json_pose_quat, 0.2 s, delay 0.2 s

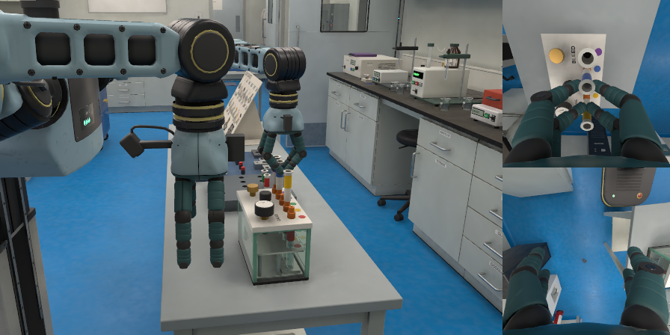R 349 -384 279, 0 0 -100, 0 100 0, 112, tips 19 -66 131, 19 66 131, -19 66 131, -19 -66 131. L 506 41 217, 0 0 -100, 99 12 0, 9, tips 19 13 131, 19 -12 131, -19 -7 128, -19 7 129. Base. Camera 375 -918 540, 6 95 -32, 100 -7 0
{"right": {"position": [0.349, -0.384, 0.279], "rotation": [0.001, 0.000, -1.000, -0.001], "gripper": 0.112, "thumb": [0.019, -0.066, 0.131], "index": [0.019, 0.066, 0.131], "middle": [-0.019, 0.066, 0.131], "ring": [-0.019, -0.066, 0.131]}, "left": {"position": [0.506, 0.041, 0.217], "rotation": [0.000, 0.665, 0.747, -0.001], "gripper": 0.009, "thumb": [0.019, 0.013, 0.131], "index": [0.019, -0.012, 0.131], "middle": [-0.019, -0.007, 0.128], "ring": [-0.019, 0.007, 0.129]}, "base": [0.000, 0.000, 0.000]}

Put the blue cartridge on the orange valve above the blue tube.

{"right": {"rotation": [0.000, 0.000, -1.000, -0.001]}, "left": {"gripper": 0.021, "thumb": [0.019, 0.020, 0.131], "index": [0.019, -0.019, 0.131], "middle": [-0.019, -0.014, 0.129], "ring": [-0.019, 0.015, 0.129]}}
